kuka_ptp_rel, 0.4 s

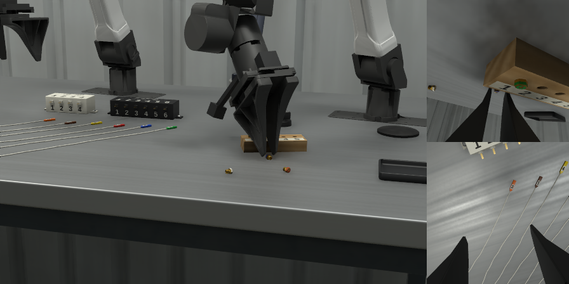R joints 0 23 75 80 89 -2, 398 -297 127, 3 2 -100, -5 100 2, 75. L joints 28 21 106 44 129 75, 423 195 17, 40 51 -76, -77 64 2, 16. Camera 1265 497 261, -88 -41 -26, -42 91 1

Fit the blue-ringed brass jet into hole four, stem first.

L: PTP_REL {A1 0.13, A2 0.24, A3 0.52, A4 -0.88, A5 0.29, A6 0.00}
L: GRIP(15.9)
